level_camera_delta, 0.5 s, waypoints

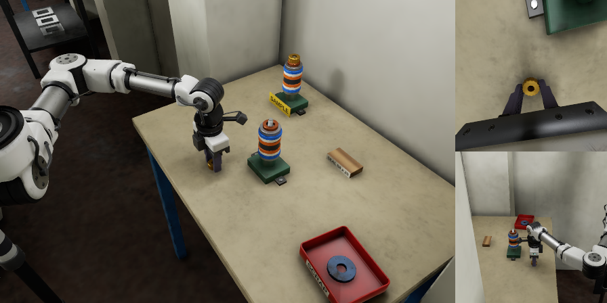R -69 701 687, 0 100 0, 52 0 -86, 33. Base. Camera 716, -3 69 72, 100 4 0

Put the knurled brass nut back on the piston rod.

R500434500500397500467 B500500500
